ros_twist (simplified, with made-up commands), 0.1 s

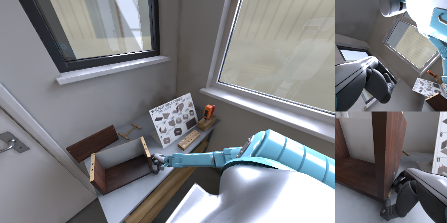R 426 -241 778, 18 55 -82, 95 -31 0, 28, tips 16 18 106, 16 76 107, 6 44 75. L 356 161 1192, 27 -81 -51, -3 52 -85, 0, tips 21 -44 80, 17 -48 124, 6 -44 74. Base. Head -44 37. Camera 98 -61 1492, 58 -56 -59, -70 -72 0

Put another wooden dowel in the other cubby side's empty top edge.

right_twist: {linear: {x: 0.000, y: 0.000, z: 0.000}, angular: {x: 0.00, y: 0.00, z: 0.00}}
right_gripper: {position: 0.028}
right_thumb: {thumb_x: 0.000, thumb_y: 0.000, thumb_z: 0.000}
right_index: {index_x: -0.009, index_y: 0.001, index_z: 0.012}
right_middle: {middle_x: 0.000, middle_y: 0.000, middle_z: 0.000}
left_twist: {linear: {x: 0.000, y: 0.000, z: 0.000}, angular: {x: 0.00, y: 0.00, z: 0.00}}
left_gripper: {position: 0.000}
left_thumb: {thumb_x: 0.000, thumb_y: 0.000, thumb_z: 0.000}
left_index: {index_x: 0.000, index_y: 0.000, index_z: 0.000}
left_middle: {middle_x: 0.000, middle_y: 0.000, middle_z: 0.000}
cmd_vel: {linear: {x: 0.000, y: 0.000}, angular: {z: 0.00}}
head: {pan: 0.00, tilt: 0.00}
